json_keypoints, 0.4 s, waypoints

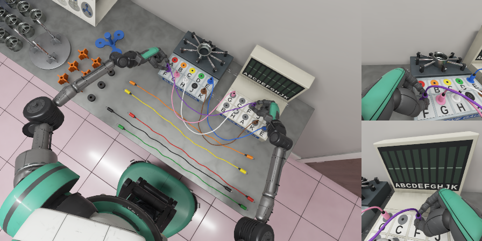R 683 -172 901, 9 66 -75, 99 -14 -1, 2, tips 16 34 125, 16 59 126, 7 45 66, -10 41 59, -21 41 53. L 632 248 902, 11 -67 -74, -99 -13 -3, 2, tips 16 -35 124, 16 -59 126, 6 -44 66, -10 -42 59, -21 -40 54. Base. Camera 275 -58 1877, 18 12 -98, 54 -84 0
{"right": {"points": [672.4, -251.4, 991.0, 672.2, -170.6, 901.5, 694.4, -173.8, 901.4], "thumb": [15.7, 34.3, 124.7], "index": [16.1, 58.8, 125.8], "middle": [6.8, 44.5, 66.2], "ring": [-10.2, 41.5, 58.8], "little": [-21.4, 40.9, 53.2]}, "left": {"points": [618.8, 327.9, 990.9, 621.0, 246.6, 902.0, 642.8, 249.4, 902.6], "thumb": [16.3, -34.6, 124.1], "index": [15.6, -59.0, 126.1], "middle": [6.4, -44.1, 66.0], "ring": [-10.0, -41.7, 59.2], "little": [-21.4, -40.4, 53.5]}, "base": [0.0, 0.0, 0.000]}

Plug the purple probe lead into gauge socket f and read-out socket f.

{"right": {"points": [673.0, -251.2, 987.9, 673.3, -170.7, 898.3, 693.6, -173.7, 898.1], "thumb": [16.6, 47.4, 120.2], "index": [17.6, 46.1, 122.0], "middle": [6.9, 44.5, 64.2], "ring": [-10.2, 42.5, 57.3], "little": [-20.9, 41.0, 52.7]}, "left": {"points": [618.6, 327.4, 987.0, 621.0, 246.4, 898.0, 641.4, 249.0, 898.5], "thumb": [16.4, -47.2, 119.7], "index": [18.0, -45.7, 121.3], "middle": [6.4, -44.6, 64.5], "ring": [-9.9, -42.9, 56.5], "little": [-21.4, -41.4, 52.0]}, "base": [-0.1, 0.1, 0.000]}
